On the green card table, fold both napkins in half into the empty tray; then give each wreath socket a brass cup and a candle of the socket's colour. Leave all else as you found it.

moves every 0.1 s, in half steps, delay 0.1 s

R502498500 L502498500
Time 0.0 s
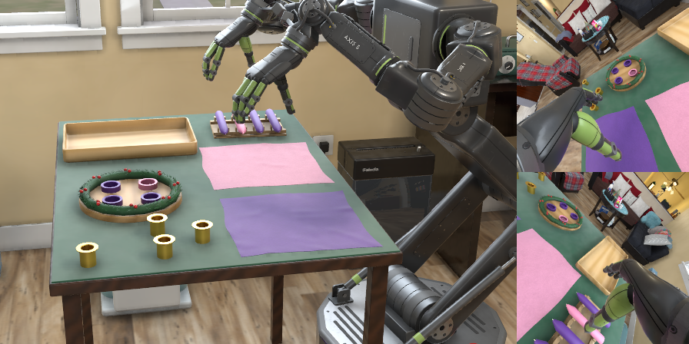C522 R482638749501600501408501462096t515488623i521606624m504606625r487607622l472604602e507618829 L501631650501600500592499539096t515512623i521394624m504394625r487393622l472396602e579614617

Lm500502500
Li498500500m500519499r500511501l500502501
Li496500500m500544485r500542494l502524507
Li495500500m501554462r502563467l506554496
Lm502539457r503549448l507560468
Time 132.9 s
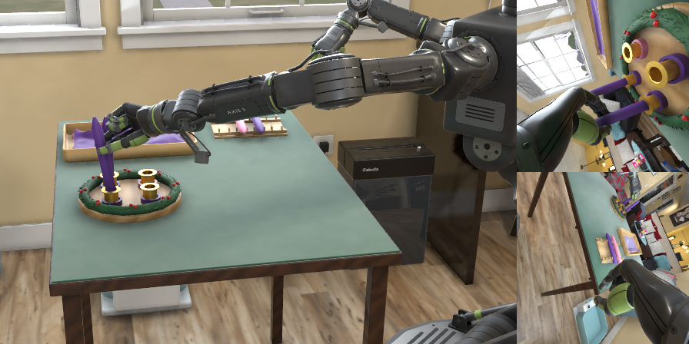C522 R545657813481597515438500422005t515532624i516561625m506544574r490540566l478539560e632626800 L420647639413545481521499402015t515468624i523439624m507438625r490457556l478458551e532599597

L502498501t504470487i499515495
L497500503
L497498503
L500498503
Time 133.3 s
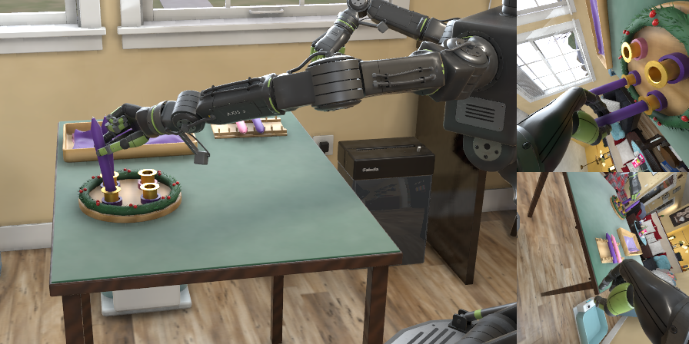C522 R545657813481597515438500422005t515532624i516561625m506544574r490540566l478539560e633626800 L420648639413545481521499402015t515468624i523439625m508438625r490457556l478458551e531600598

L507498501502500507500t504471488i497514495
L516502500504500514500t504473489i497513495m497515493
L520502499503500518500m497514493
L521500497503500518500i498513495
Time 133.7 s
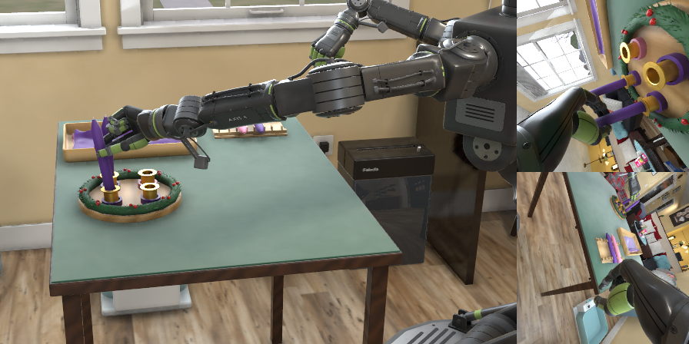C522 R545657814481597515438500422005t515532624i516561625m506544574r490540566l478539560e633626800 L420649640411541481521501402015t514468624i523439625m507438625r490457556l478458551e532603596

L521502497503500518500
L520502499504500517500t505472489i498514495m500515493
L513500503504502511500
L506500502t505471488
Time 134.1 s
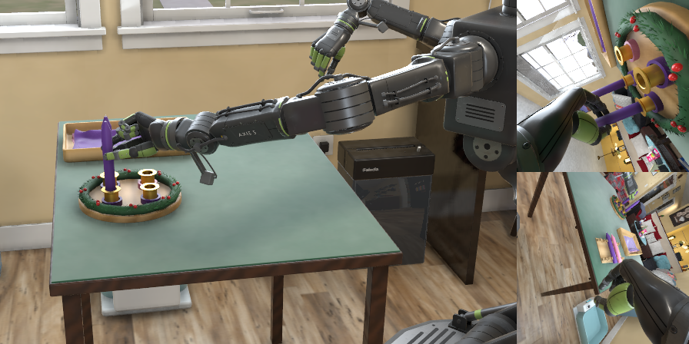C522 R545657813481597515438500422005t515532624i516561625m506544574r490540566l478539560e632626800 L423650638406529481521505402015t514468624i523439625m506438625r490457556l478458551e536608592

L503500503500500500500
hold
hold
L503498500t505472489
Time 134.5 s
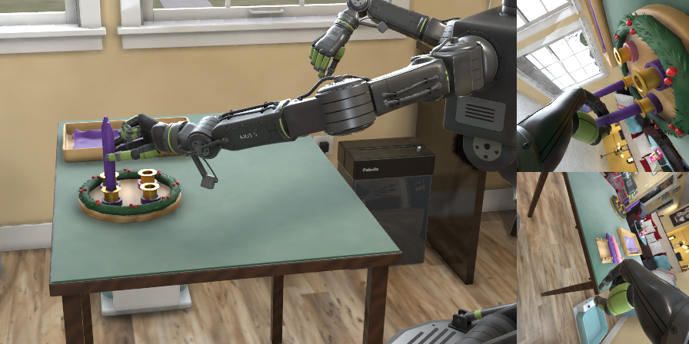C522 R545657813481597515438500422005t515532624i516561625m506544574r490540566l478539560e632626799 L424650639406528482520506402015t514468624i522439625m507438625r490457556l478458551e536609592

L503504500
L504510501
L503514503
L503514503t504479492i499510496m498511495
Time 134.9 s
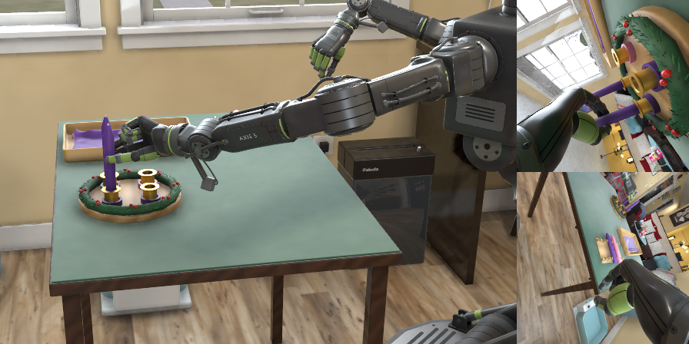C522 R545657813481597515438500422005t515532624i516561625m506544574r490540566l478539560e632626799 L424651639406528482520506402015t514468624i522439625m507438625r490457556l478458551e536609592

L504508501t501493498i500503499m499504499
L504504501t501501500i500499500m500499500
Lt501503500i500497500m501497500
Lt501504500i500495500m501495500
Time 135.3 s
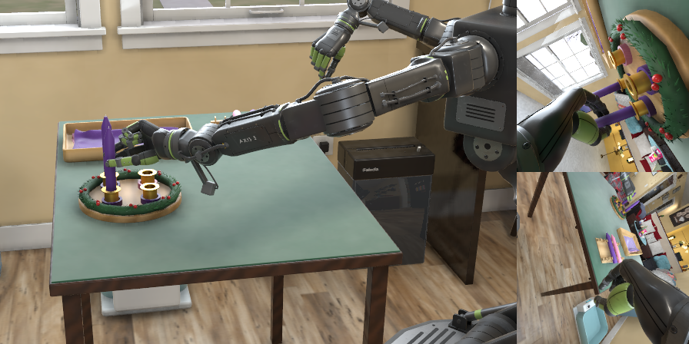C522 R545657813481597515438500422005t515532624i516561625m506544574r490540566l478539560e632626799 L424653639406527482521506402017t513470624i523438625m507438626r490457556l478458551e535610592

Lt501506500i500492500m500492499r500502504l500502504
Li501495501m499495500r500501504l500501503
Lr500501507l501502505
Lt501500500r500501505l500500503
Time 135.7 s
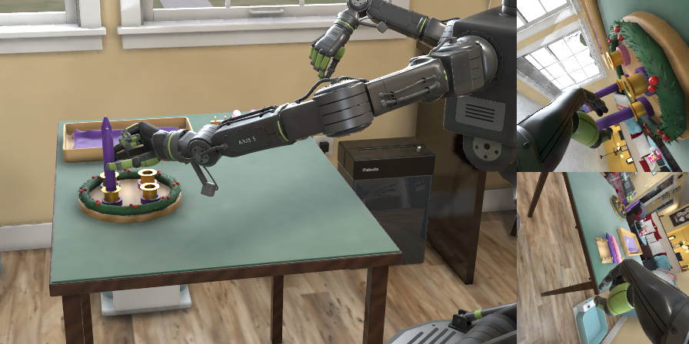C522 R545657813481597515438500422005t515532624i516561625m506544574r490540566l478539560e632626799 L424654639406528482520506402031t514476624i523430625m507430625r490459559l478460554e535610593

L507492501r500501505l500500503
L511490502r500500502l500500502
L520484504r500500502
L527480505l501500501
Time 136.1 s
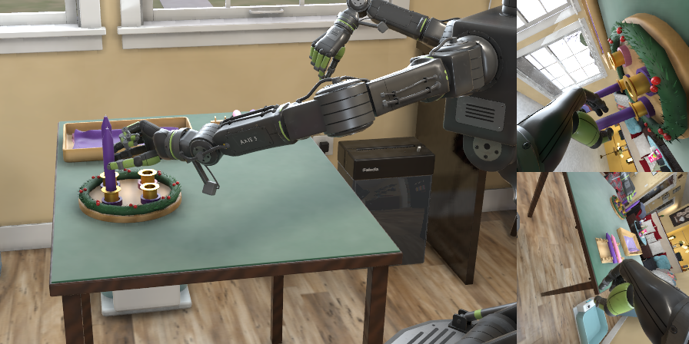C522 R545657813481597515438500422005t515532624i516561625m506544574r490540566l478539560e632626800 L424654639406528482521506402031t515476624i524430626m506430625r490460565l478460557e536609592

L530478505l501500501
L530478505
L523482504l500501501
L514488502
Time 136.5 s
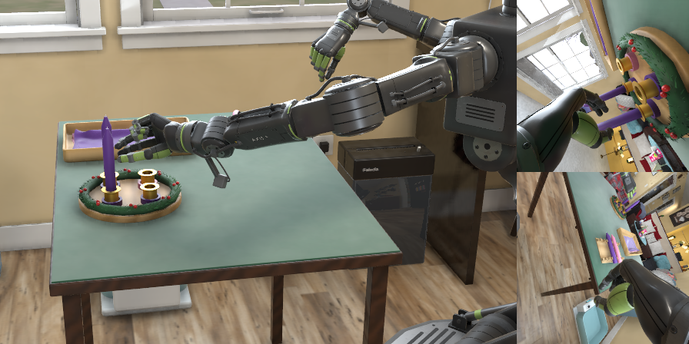C522 R545657813481597515438500422005t515532624i516561625m506544574r490540566l478539560e632626800 L431650640406528482520506402031t515476624i524430626m506430625r490460566l479460559e540608588

L509492502
hold
hold
hold
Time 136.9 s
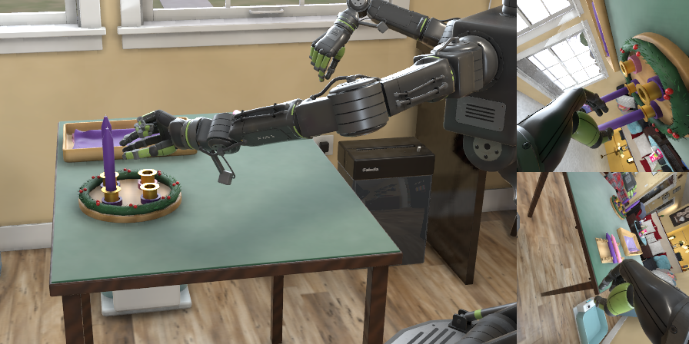C522 R545657813481597515438500422005t515532624i516561625m506544574r490540566l478539560e632626799 L432649640406528482520506402031t515476624i524430626m506430625r490460566l478461560e541607587

hold
hold
L500498500
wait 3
L509498511501504498500t500498500i500502499m500502499
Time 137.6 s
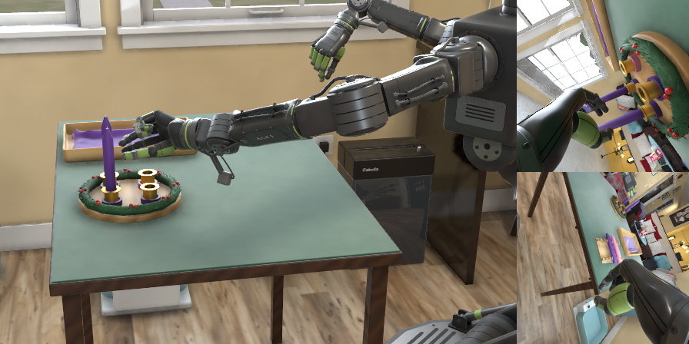C522 R545657813481597515438500422005t515532624i516561625m506544574r490540566l478539560e632626799 L432649640406528482520506402031t515476624i524430626m506430625r490460566l478461560e541607587

L516500524502508494500t501490498i500506498m500506498r500500498l501499498
L527506542502514489500t500497500i500502500m500502500r500500499l501500500
L539510561505522483500t500490498i499505500m500505499r500500498l500500498
L550512576506528478500t499505501i500497501m500498501r500500501l500500501
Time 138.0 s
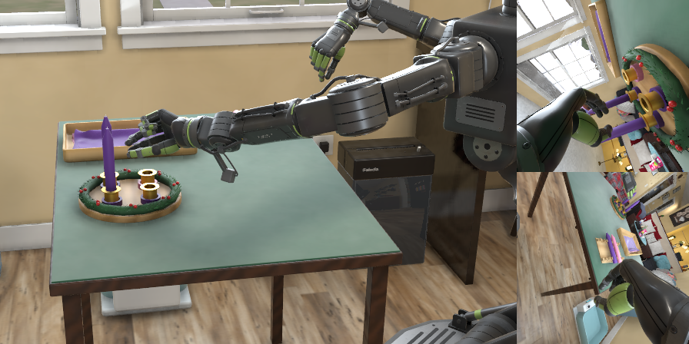C522 R545657813481597515438500422005t515532624i516561625m506544574r490540566l478539560e632626799 L434650644406531486516507402022t516471623i524434624m506434624r490460565l479461559e540607587

L556514581506530476500
L557510571503528479500
L555508559502524480500
L553506555502522480500
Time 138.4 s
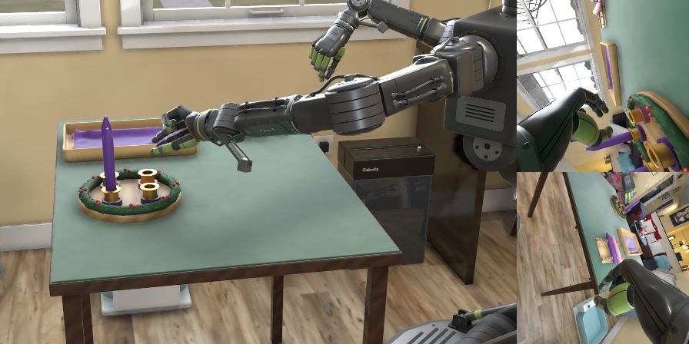C522 R545657814481597515438500422005t515532624i516561625m506544574r490540566l478539560e632626799 L446654662413548509495509401027t515474624i523432625m506432625r490460566l479461559e539607588

L561508564500522476500
Re498502499 L567508575498522469500e480490520
L564506585496516462500
L553500592496508459500
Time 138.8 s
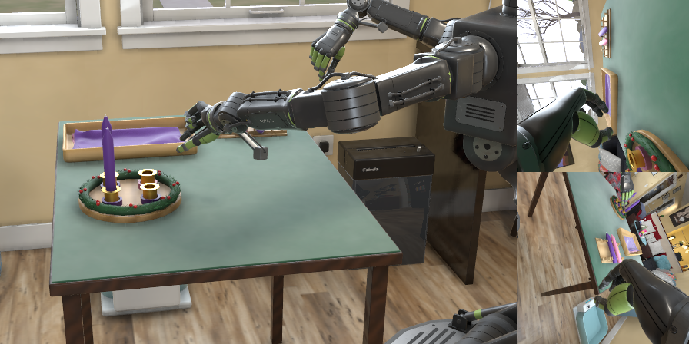C522 R545657813481597515438500422005t515532624i516561625m506544574r490540566l478539560e632626799 L460658677426563522480511403028t515475624i524432625m506432625r490460566l479461559e537606590

L543500596493496454500
L529492600491486455500
L519484597490476460500
L514480590492466464500e458450596
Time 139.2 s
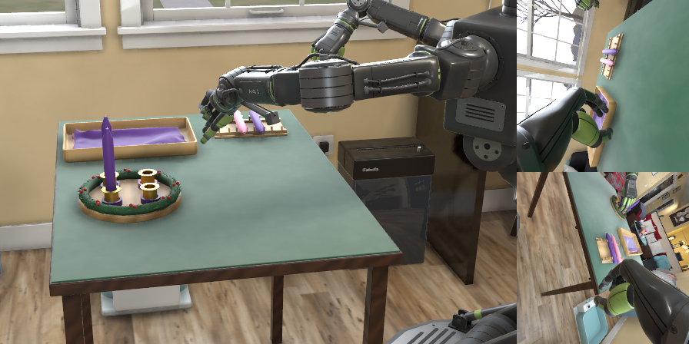C522 R545657813481597515438500422005t515532624i516561625m506544574r490540566l478539560e632626799 L469659695447583520483513402028t515475624i524432625m506432625r490460566l479461559e527601605

L508472582493458472500
L503468575494452479500
L505472571500448482500
L510480567508446485500
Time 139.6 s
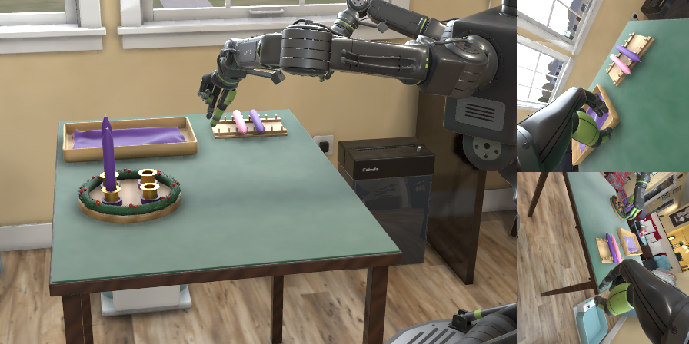C522 R545657814481597515438500422005t515532624i516561625m506544574r490540566l478539560e632626799 L471655713466594502512507401028t515475624i524432625m506432625r490460566l479461559e520590625

L514488563515446489500
L518496558519444493500
L522502557525444496500
L525504557527444497500
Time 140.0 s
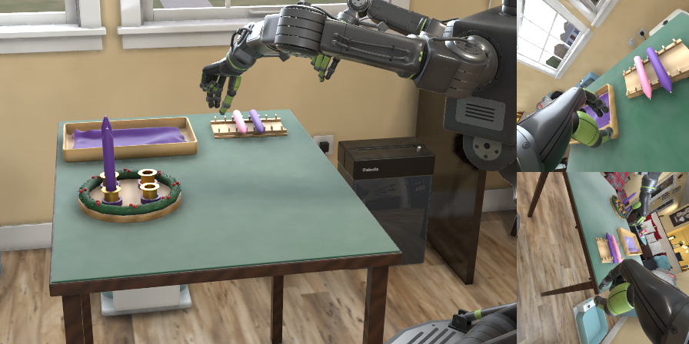C522 R545657814481597515438500422005t515532624i516561625m506544574r490540566l478539560e633626799 L474652729477597497555511417028t515475624i524432625m506432625r490460566l479461559e518586639

L525504557527442497500
L525504557527442497500
L523504555528442495500
L523504555527444497500
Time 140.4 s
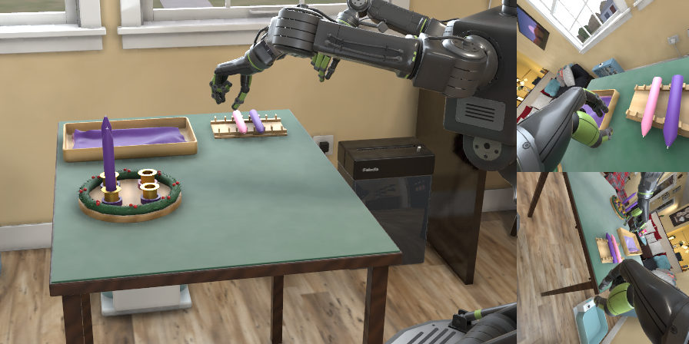C522 R545657814481597515438500422005t515532624i516561625m506544574r490540566l478539560e633626799 L479653742478597507584522451028t515475624i524432625m506432625r490460566l479461559e518590653

L523504555527444497500e517518590
L523506555527444497500e524518591
L522512548523450499500
L517522539518460497500
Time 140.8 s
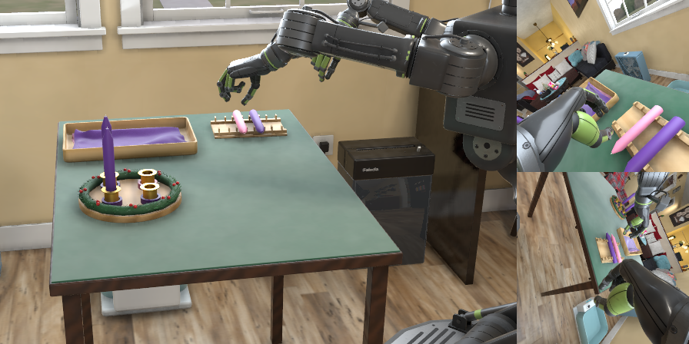C522 R545657814481597515438500422005t515532624i516561625m506544574r490540566l478539560e633626799 L483655754476596517597525496028t515475624i524432625m506432625r490460566l479461559e521594671

L512528526513472498500
L508532512508484499500
L505526504
L501518498502498501500
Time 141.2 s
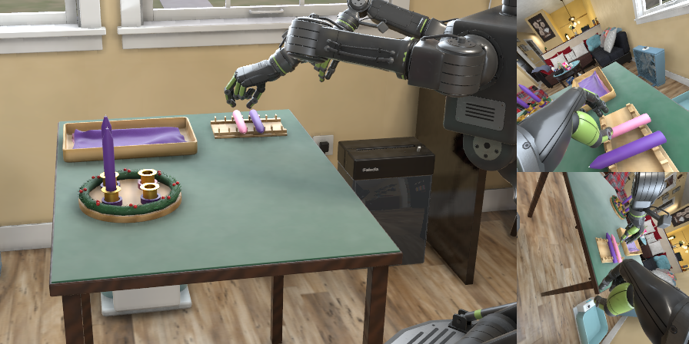C522 R545657814481597515438500422005t515532624i516561625m506544574r490540566l478539560e633626799 L486660761473594520595523519028t515475624i524432625m506432625r490460566l479461559e525601682

L500508497
hold
hold
hold
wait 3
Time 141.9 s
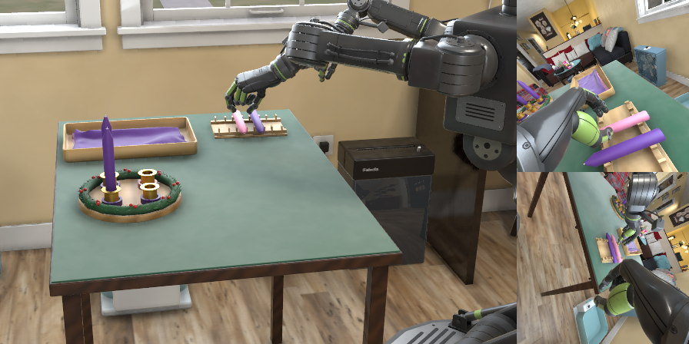C522 R545657814481597515438500422005t515532624i516561625m506544574r490540566l478539560e633626799 L486664761472594521595524521028t515475624i524432625m506432625r490460566l479461559e526603683

L498498496
hold
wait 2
L500504497
L500512494
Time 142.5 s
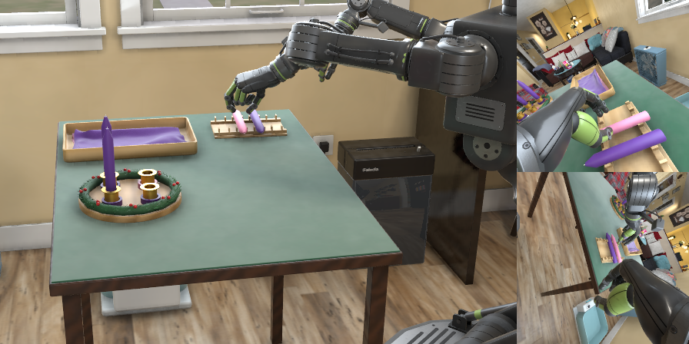C522 R545657814481597515438500422005t515532624i516561625m506544574r490540566l478539560e633626799 L486664761472594521595524521028t515475624i524432625m506432625r490460566l479461559e526603683

L500524494
L498532496501498498500e503514508
L500532497
L500528497500500500500
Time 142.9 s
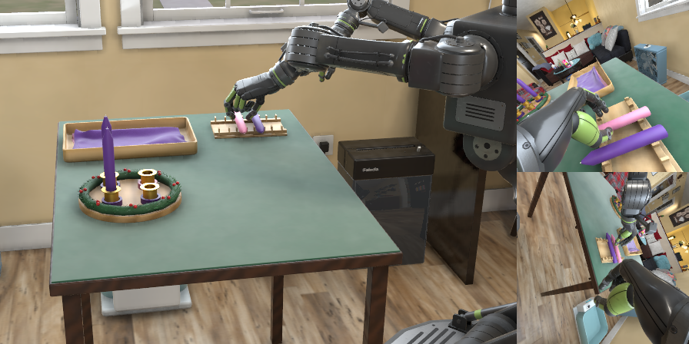C522 R545657814481597515438500422005t515532624i516561625m506544574r490540566l478539560e633627799 L485669761473594521595523522028t515475624i524432625m506432625r490460566l479461559e526606683

L501520498
L503514497t500496500i500505500m500505500
L503506497
Lt500497501i500505500m500505500
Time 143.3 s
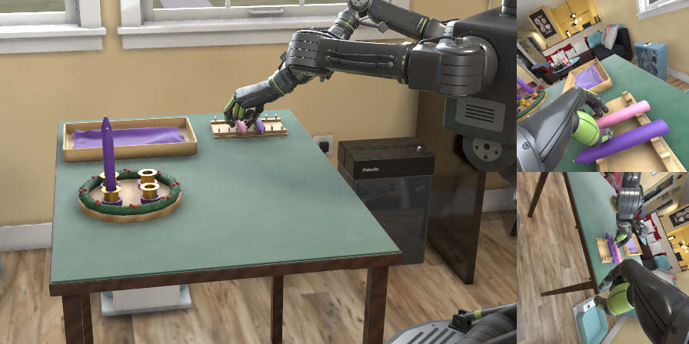C522 R545657814481597515438500422005t515532624i516561625m506544574r490540566l478539560e633627800 L485673761472594521595523522027t515474624i524432625m506432625r490460566l479461559e526608684

Lt500503501i500505500m500504500
Lt501487496i499506498m500506497r500500499l500500499
Lt503471488i498512495m499512494r500500497l500500497
Lt505461480i497517492m499516491l501500497
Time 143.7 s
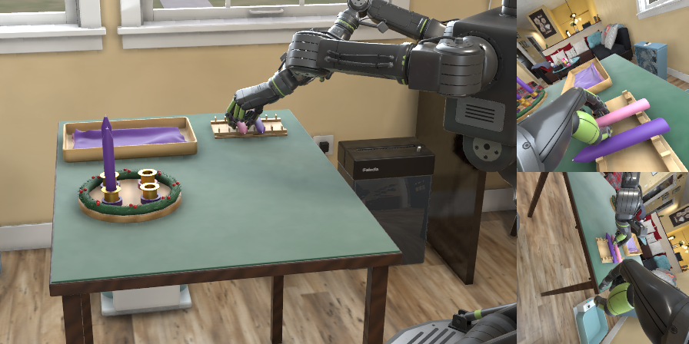C522 R545657814481597515438500422005t515532624i516561625m506544574r490540566l478539560e633627800 L485674761473594521595523522017t515470624i524438625m507439625r490460566l479461559e526609684

L500490497t504467484i498516494m499515493r500500497
L500480497t503474490i498514496m499513495r500500497l501499498
L500462497t503475490l501499498
L498448493499502502500i498514495r500500497l500500498
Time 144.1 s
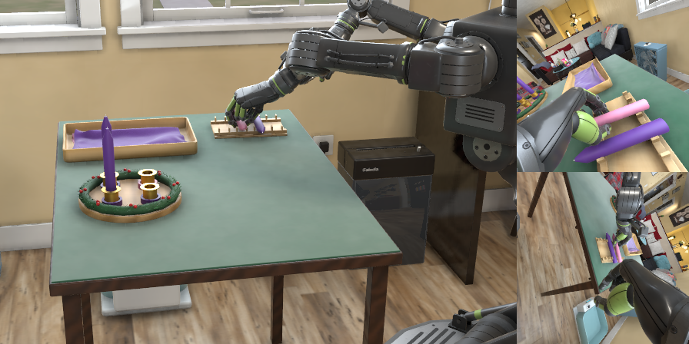C522 R545657814481597515438500422005t515532624i516561625m506544574r490540566l478539560e633627800 L485674761473594521595523521013t515467623i523438625m507439624r490460563l479461556e526608684

L492438479492506503500t503477491i499513495m499511495l500500498
L483436461483510504500t503479492i499512495m500510495r500499497l500500498e487454470
L473446439473518506500t503480493i498511496m500510496r500499497l500499498e483448453
L464458417467524511500m500509496
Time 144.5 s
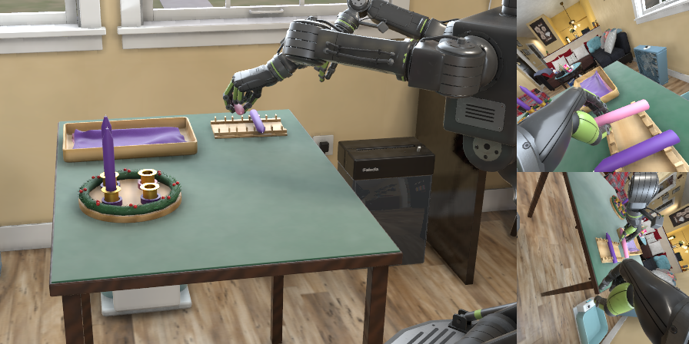C522 R545657814481597515438500422005t515532624i516561625m506544574r490540566l478539560e633626800 L484662758472594518595525517014t515467623i524438625m506439625r490460560l479460553e524600679

L457470401460528513500t503479492m499510496r500499498l500499499
L454472395456530514500t503478492l500499499e484462422
L452476394453530514500t503477491i499512496r500499499e489464421
L455476394454530513500t503476491m499511495r500498499e490480414
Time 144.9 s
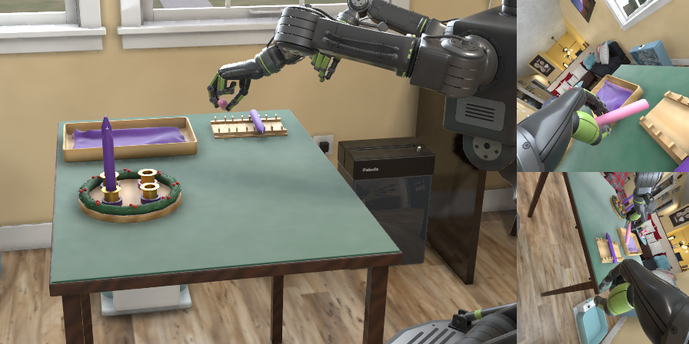C522 R545657814481597515438500422005t515532624i516561625m506544574r490540566l478539560e633626799 L474654736464593495593535487014t515468623i523438625m506439625r490458556l478459551e519590663

L455476394454530513500t503474490i498513496m499512495e493496406
L453476392454530513500t504471488i498515495m499513494e496508398
L455478391453532514500t503475490i498514495m500511495e502520392
L455478391454532516500t503473488i498515494m500513494e509520396
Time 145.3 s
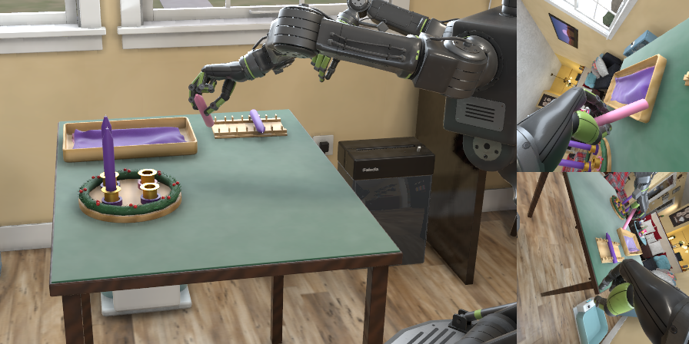C522 R545657814481597515438500422005t515532624i516561625m506544574r490540566l478539560e633626799 L464649715453585476584535458014t515467623i523438625m506439625r490457556l478458551e518588642

L456480392454530513500t504471487i497516494m500514493e517524395
L456478392454530513500t504470486
L455478391454530516500t504471487e532524403
L456478395456530514500
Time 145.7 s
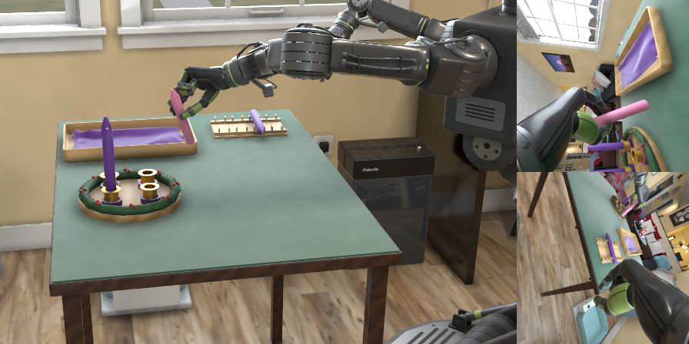C522 R545657813481597515438500422005t515532624i516561625m506544574r490540566l478539560e633626799 L454644690438568462568522430013t515467623i524438625m507439625r490457556l478458551e521593619

L457488406461526511500
L457494422471520509500t503473489i498515495m498513494e526526449
L461502444482512505500e515522471
L466508462489506504500t503475490i498514495m499512495e505508491
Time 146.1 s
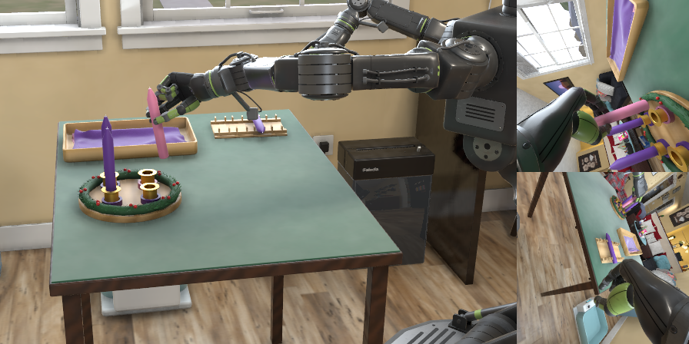C522 R545657813481597515438500422005t515532624i516561625m506544574r490540566l478539560e632626799 L443641669424549458550504413013t515467623i524438625m507439625r490457556l478458551e528598603

L476508482t503478491i498513495m500510495e500502500
L488504492t502484495i498509497m500507497e499502502
L497500497e499500502
Lt502483494i498510497e500500500
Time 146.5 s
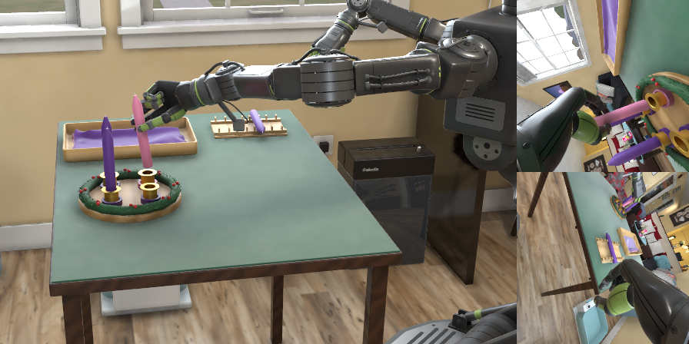C522 R545657813481597515438500422005t515532624i516561625m506544574r490540566l478539560e632626799 L436643661421545458546499411014t515467623i524438625m506439625r490457556l478458551e528600602

Lt503482494m500508497
Lt503480492i499511496m500509496
Lt503478492i499512496
hold
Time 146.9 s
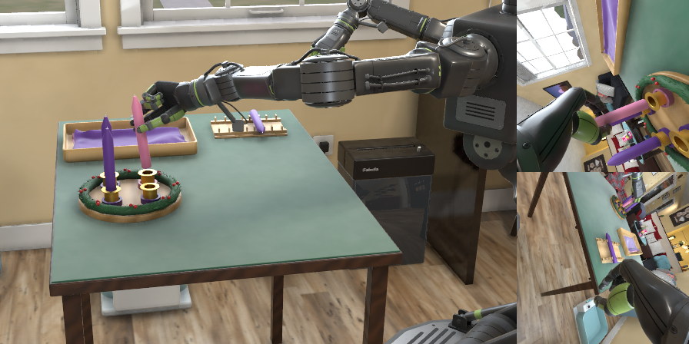C522 R545657813481597515438500422005t515532624i516561625m506544574r490540566l478539560e633626799 L435643661421545458546499411014t516467624i523438625m506439625r490457556l478458551e528600602

Lt502477491m499510495
hold
Lt503478492
L502496501500502500500m500509496
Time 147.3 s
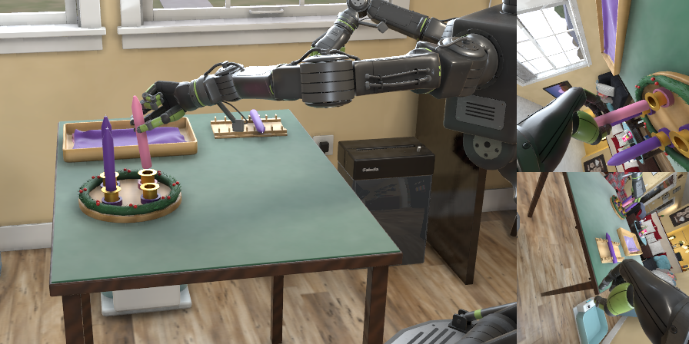C522 R545657813481597515438500422005t515532624i516561625m506544574r490540566l478539560e633626799 L435643661421545458546499411014t515467624i524438625m506439625r490457556l478458551e528600602

L499498502
L496502499
L494506500
L496508502
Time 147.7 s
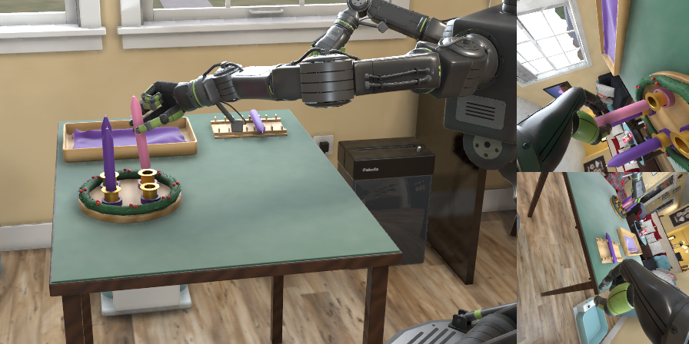C522 R545657813481597515438500422005t515532624i516561625m506544574r490540566l478539560e633626799 L435644661421545459545499411014t515467624i524438625m506439625r490457556l478458551e528600602

L499510502t502479492
L500510500
L502508501
Lt503478491
